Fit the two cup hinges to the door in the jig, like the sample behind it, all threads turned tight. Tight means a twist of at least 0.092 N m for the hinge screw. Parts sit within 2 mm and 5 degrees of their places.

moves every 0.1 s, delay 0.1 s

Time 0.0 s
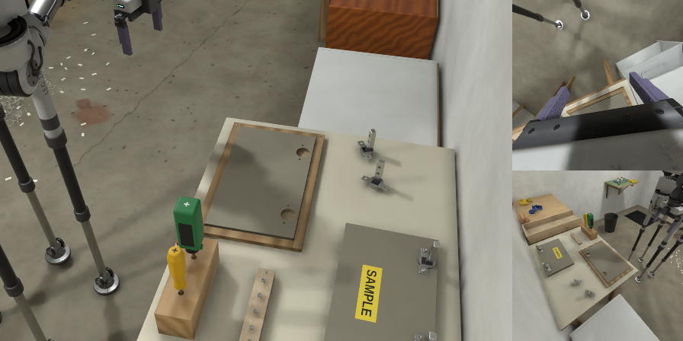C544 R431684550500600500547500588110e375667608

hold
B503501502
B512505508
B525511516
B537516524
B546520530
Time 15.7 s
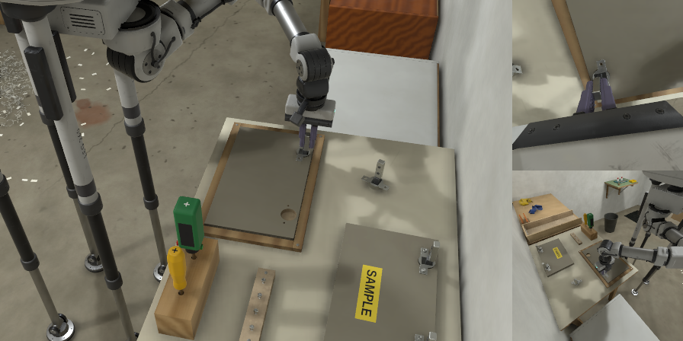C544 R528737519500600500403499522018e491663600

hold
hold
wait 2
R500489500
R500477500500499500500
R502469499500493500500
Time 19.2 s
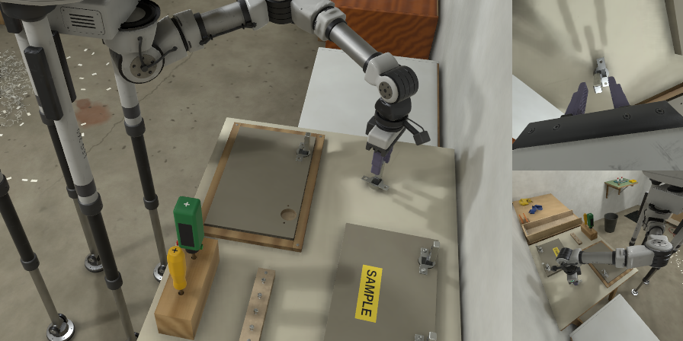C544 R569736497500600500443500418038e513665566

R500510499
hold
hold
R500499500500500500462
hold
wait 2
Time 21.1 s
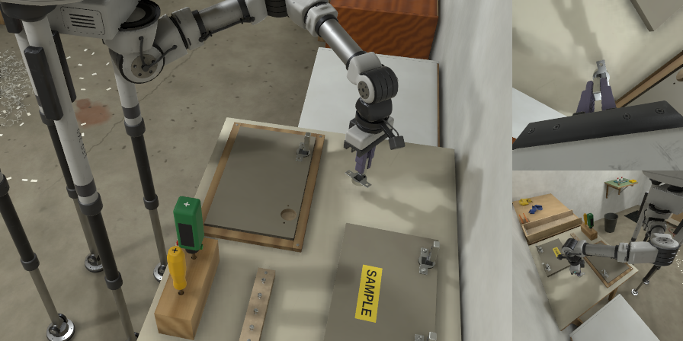C544 R556731491500600500423500436012e511662569

R451491481500529501500
R450491480500529501500
R450489479500529501500
R451489480500529500500
R453491481500528500500
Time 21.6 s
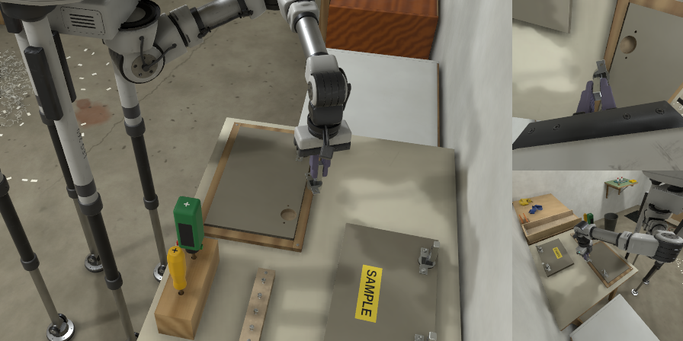C544 R529726481500600500401500484012e509658569

R457494483500525501500
R468500487500519501500
R479505491500512501500
R489507496500506501500
R495506498499503500500
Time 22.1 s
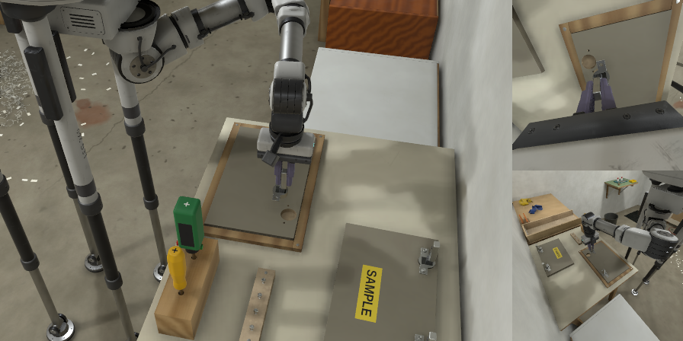C544 R511725474500600501402500520012e511657564

hold
R500501500500500500500
hold
hold
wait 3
R506505494
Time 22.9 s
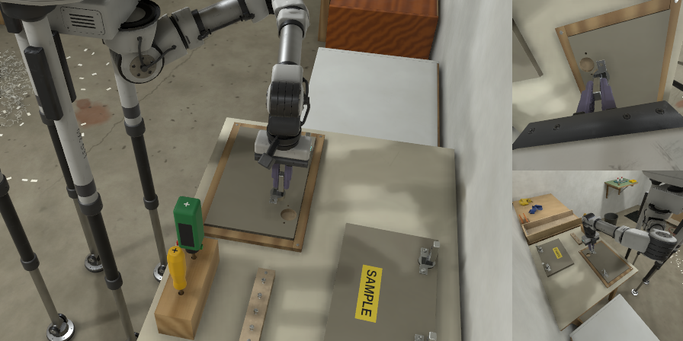C544 R511726474500600500402500521012e511658564

R511510489
R513512486500501500500
R512512487
R508512491
R504512496
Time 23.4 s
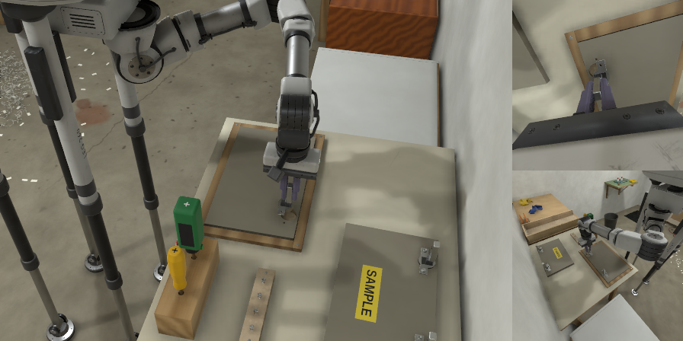C544 R516731469500600500402500522012e514661559

R502510499
R500509500
R500508500
R500507500
R500504500
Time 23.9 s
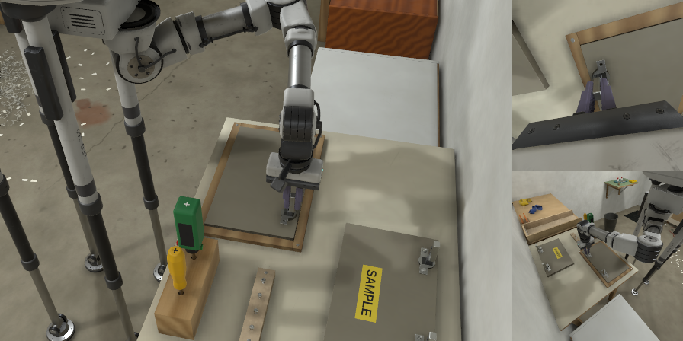C544 R517737468500600500402500522012e515664557

hold
hold
R500500500
hold
hold
hold
R500500500500500500526
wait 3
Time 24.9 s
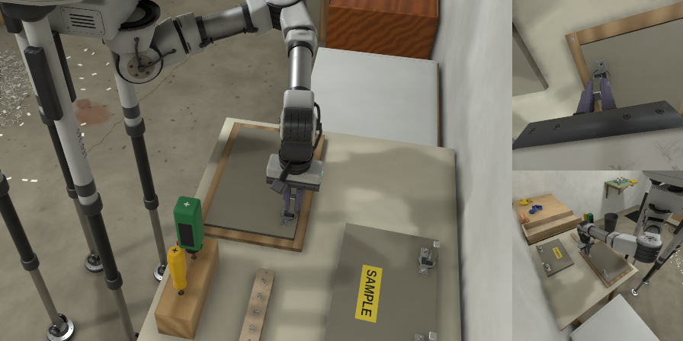C544 R517737468500600500402500522013e515664557

hold
hold
hold
hold
hold
R500489500
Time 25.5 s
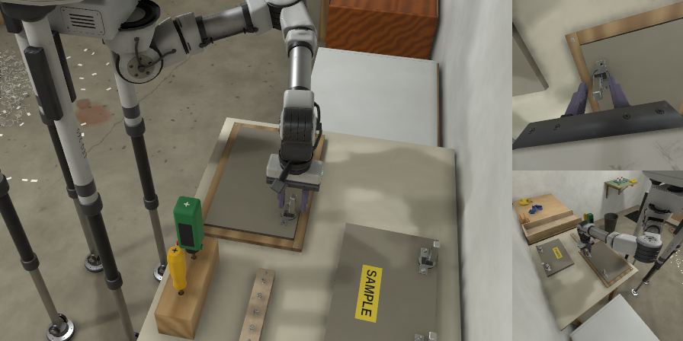C544 R517737468500600500402500522038e515664557

R499477498500500500481
R498472491
R495476482
R490486470
R485497460500499500500
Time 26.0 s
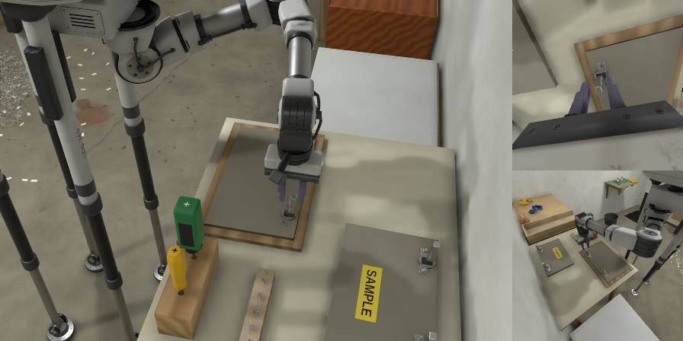C544 R515726462500600500402500522023e514659554

R483506455
R484510454
R484512454
R484512455
R485513458
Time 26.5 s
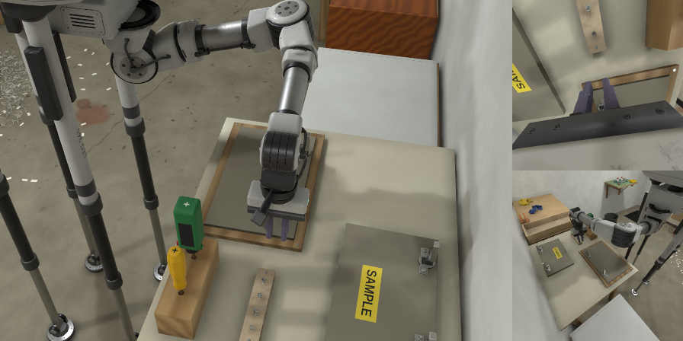C544 R506730438500600500402500521019e516661530

R487512464
R491511473
R495508482
R497506490
R498505495
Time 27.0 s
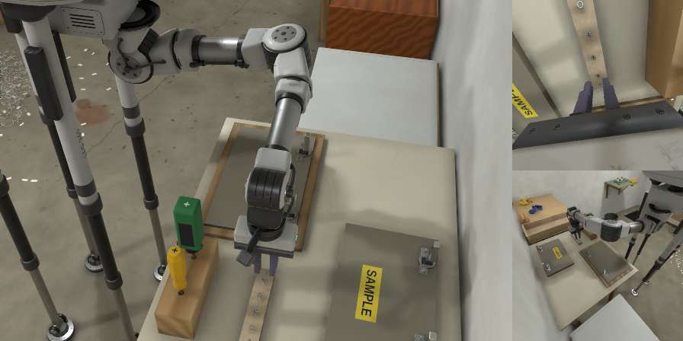C544 R501736423500600500402500521019e514665513

R499503498
hold
hold
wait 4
R500507500
R499513501
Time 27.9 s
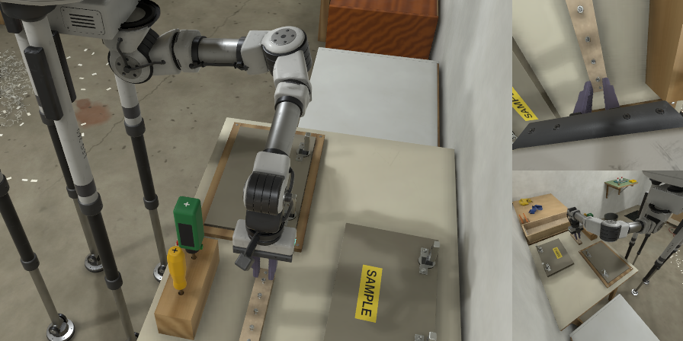C544 R501737422500600500402500521019e514666511

R499515501
R500512500
R500507500
hold
hold
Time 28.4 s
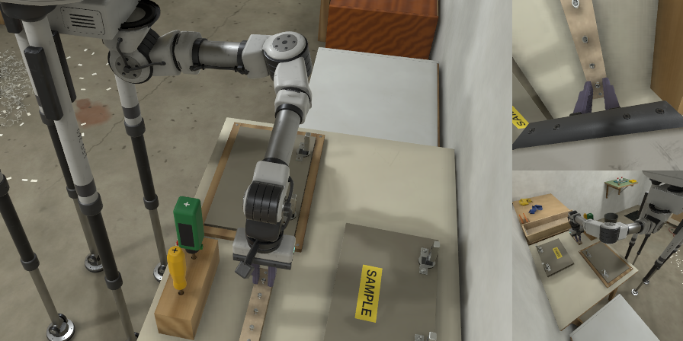C544 R501743422500600500402500521019e514669511

R500500500500501500481
hold
R500500500500500500500
hold
hold
hold
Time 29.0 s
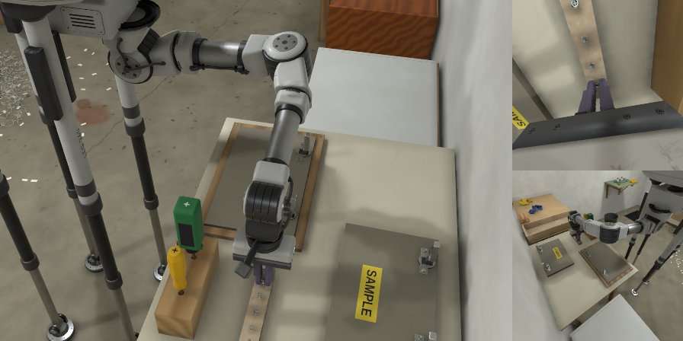C544 R501743422500600500402500522008e514669511

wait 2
R500493500
R500487502
R500484511
R501485522
R503486535
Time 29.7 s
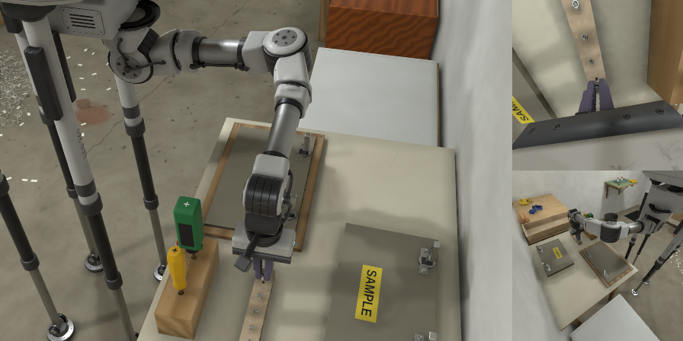C544 R501738424500600500402500522008e514667513

R504488546
R504490551
R504492552
R505495552
R506496553
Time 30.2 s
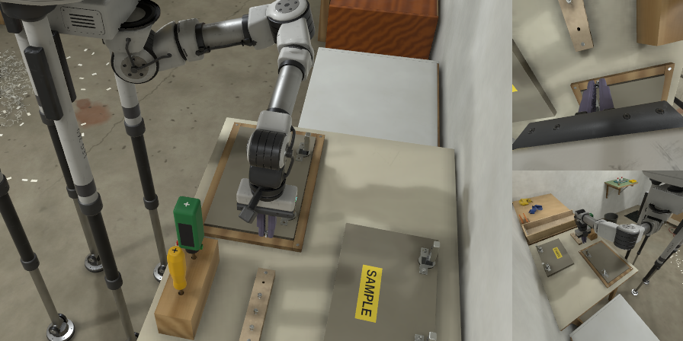C544 R503732448500600499402500522008e516661537

R508497552
R511498549
R517502538
R521506525
R520510509
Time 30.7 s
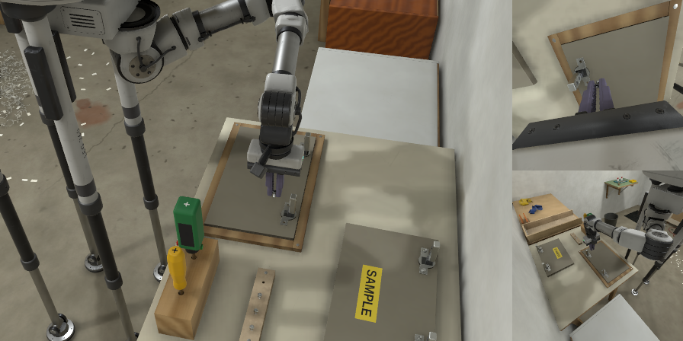C544 R508731474500600500402500522008e512659563

R515511499
R509510496
R504507497
hold
hold
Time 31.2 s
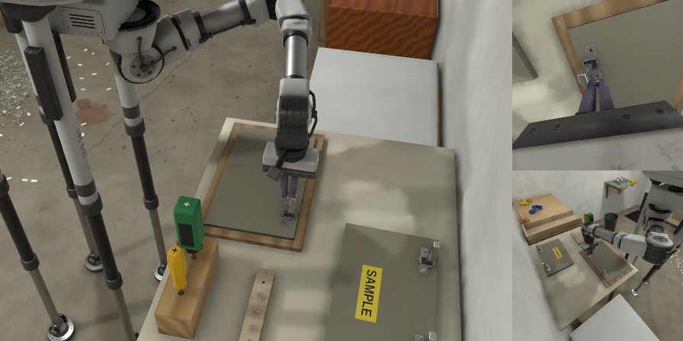C544 R515736475500600500402500522008e512662564

R500500500
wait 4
R500505499
R500509499
R500509499
R500507500
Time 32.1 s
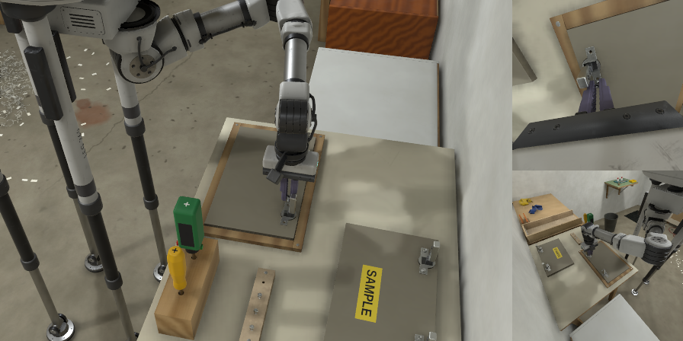C544 R515738475500600500402500522008e513663564

R500506501
R500504501
R500503500
R500502500
R500502500
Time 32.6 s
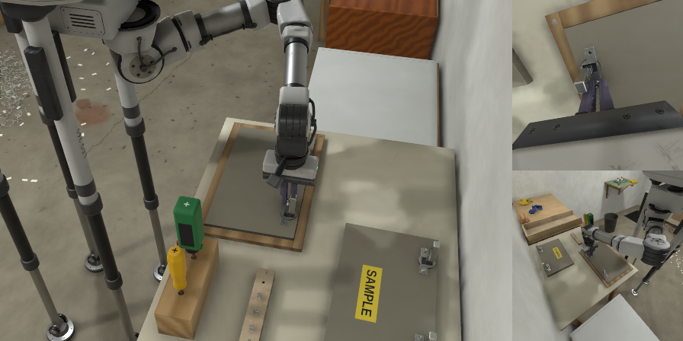C544 R515741475500600500402500522008e513664564

R500502501
R500502500
hold
hold
hold
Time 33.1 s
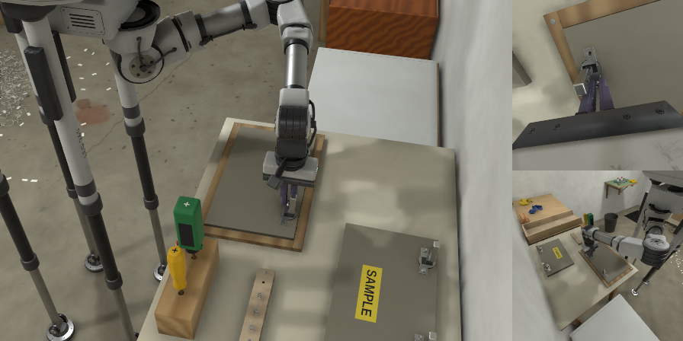C544 R515742475500600500402500522008e513665564

R500501500
R500502500
R500502500
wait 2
R500501500500500500511
hold
R500500500
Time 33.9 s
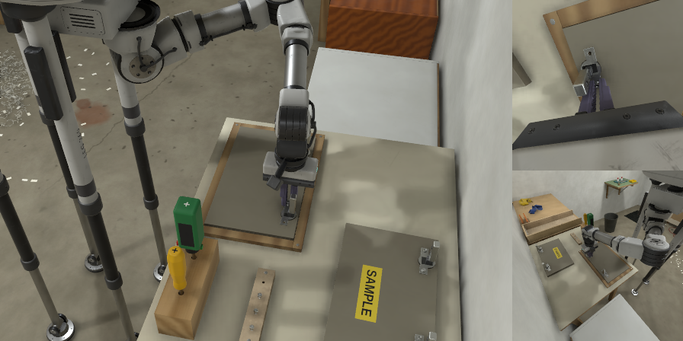C544 R515742475500600500402500522008e513665564

hold
hold
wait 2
R500495500
R498490501
R491484505
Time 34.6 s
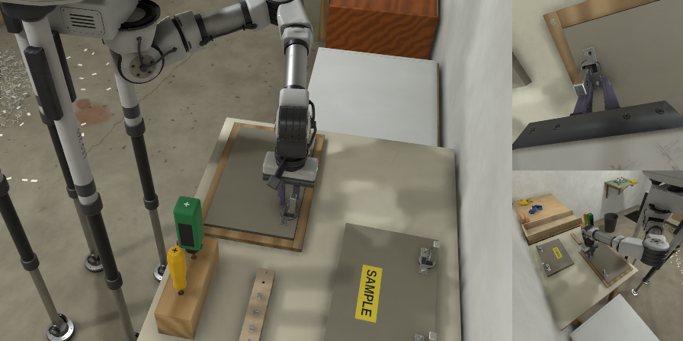C544 R515741475500600500402500522019e513665564

R484479506
R479480498
R476485485
R480492468
R485498456
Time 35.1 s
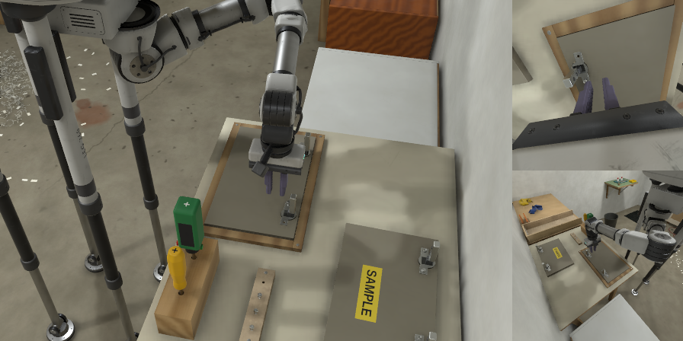C544 R507732474500600500402500522019e512659563

R489501450
R492503449
R493504449
R494505449
R496505449
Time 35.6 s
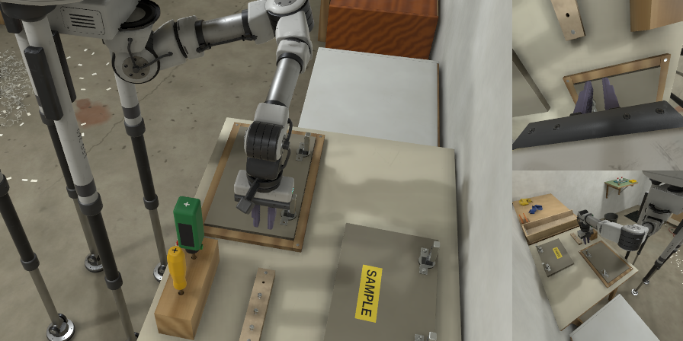C544 R500733448500600500402500522019e516660536

R497506449
R498507450
R499508452
R500510461
R501513472
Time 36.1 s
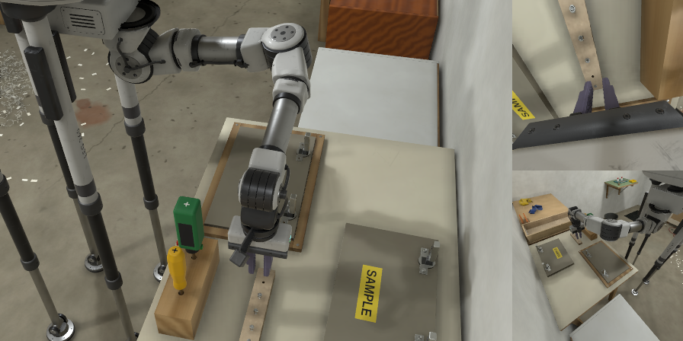C544 R499736421500600501402500522019e513665510

R501514486
R501514496
R501509500
hold
R500500500
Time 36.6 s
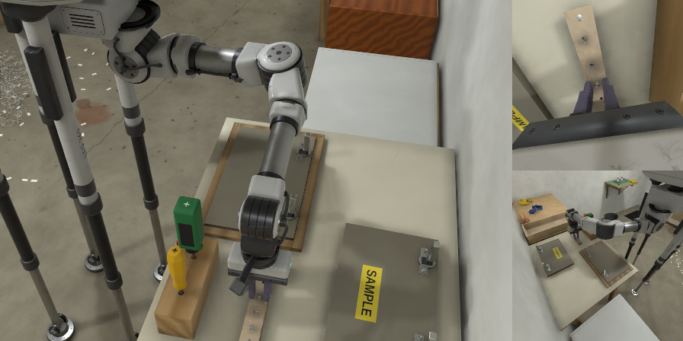C544 R499743414500600500402500522019e511670502

hold
hold
hold
hold
hold
R500500500500500500481
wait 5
